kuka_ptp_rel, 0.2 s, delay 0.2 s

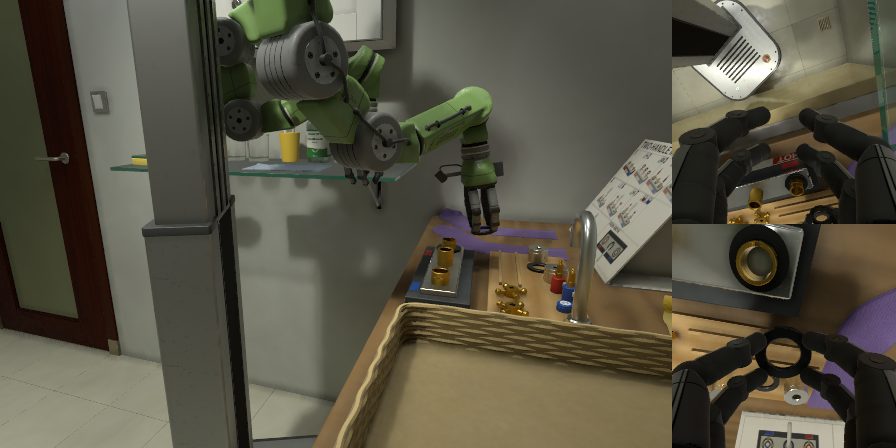R joints -35 7 28 70 130 123 93, 495 49 98, 17 -4 -99, 22 98 0, 30, tips 18 -22 146, 18 24 146, -18 22 146, -18 -24 146. L joints -10 -61 58 121 74 -164 -51, 244 171 190, 0 0 -100, 70 71 0, 24, tips 18 20 147, 18 -20 147, -18 -20 147, -18 20 147. Torso joints 834. Base. Camera 92 -827 345, 8 96 -26, 100 -8 -1

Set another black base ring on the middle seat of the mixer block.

R: PTP_REL {A1 2.61, A2 -9.45, A3 6.04, A4 5.45, A5 -3.68, A6 8.67, A7 -6.16}
R: GRIP(14.2)
R: SET_thumb({thumb_x 0.1, thumb_y 1.0, thumb_z -0.4})
R: SET_index({index_x 0.0, index_y -1.6, index_z -0.5})
R: SET_middle({middle_x 0.0, middle_y -1.1, middle_z -0.5})
R: SET_ring({ring_x 0.0, ring_y 1.5, ring_z -0.5})
L: PTP_REL {A1 0.18, A2 0.08, A3 0.03, A4 -0.11, A5 0.07, A6 -0.05, A7 -0.12}
L: GRIP(24.0)
